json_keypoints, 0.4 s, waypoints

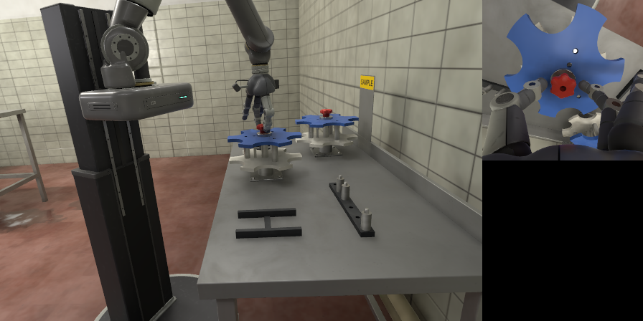R 319 329 198, 0 0 -100, -71 71 0, 60, tips 0 -41 176, 30 125 157, 0 42 178, -30 125 157. Base. Camera 774 -623 401, -48 82 -30, 87 48 -7
{"arm": {"points": [319.6, 329.2, 317.6, 347.6, 300.9, 197.6, 291.1, 357.1, 197.6], "thumb": [0.0, -41.4, 175.7], "index": [30.3, 124.6, 157.0], "middle": [0.0, 41.6, 178.3], "ring": [-30.3, 124.8, 156.7]}, "base": [0.0, 0.0, 0.000]}

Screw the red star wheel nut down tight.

{"arm": {"points": [319.2, 331.2, 317.5, 347.5, 303.6, 197.6, 291.5, 358.8, 197.4], "thumb": [0.0, -41.7, 175.7], "middle": [0.0, 40.6, 178.4]}}
